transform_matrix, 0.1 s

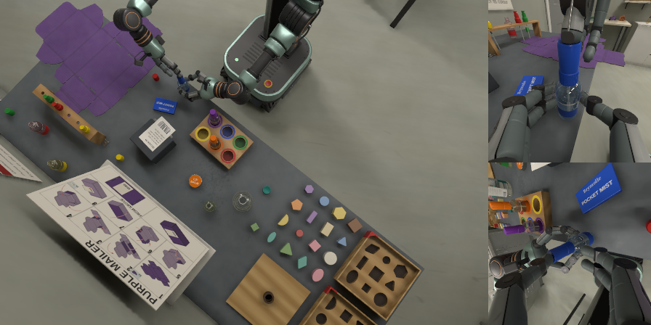R 594 -27 121, -1 63 -78, 0 -78 -63, 41, tips 0 -33 146, 12 25 147, -12 25 147. L 590 9 55, 32 -86 -41, -94 -34 -1, 29, tips 0 21 144, 12 -25 147, -12 -24 146. Base. Camera 850 504 1303, -13 -10 -99, -63 77 0
right matrix: 1.000 0.001 -0.007 0.594 0.005 -0.781 0.625 -0.027 -0.005 -0.625 -0.781 0.121; gripper: 0.041; thumb: 0.000 -0.033 0.146; index: 0.012 0.025 0.147; middle: -0.012 0.025 0.147
left matrix: 0.127 -0.940 0.317 0.590 -0.386 -0.341 -0.857 0.009 0.914 -0.014 -0.406 0.055; gripper: 0.029; thumb: 0.000 0.021 0.144; index: 0.012 -0.025 0.147; middle: -0.012 -0.024 0.146
base: 0.000 0.000 0.000

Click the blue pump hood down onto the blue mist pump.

right matrix: 1.000 -0.008 -0.014 0.592 0.002 -0.792 0.611 -0.029 -0.016 -0.611 -0.791 0.104; gripper: 0.028; thumb: 0.000 -0.021 0.145
left matrix: 0.127 -0.941 0.315 0.591 -0.384 -0.340 -0.858 0.008 0.914 -0.012 -0.405 0.055; gripper: 0.014; thumb: 0.000 -0.007 0.130; index: 0.012 0.001 0.136; middle: -0.012 0.001 0.137
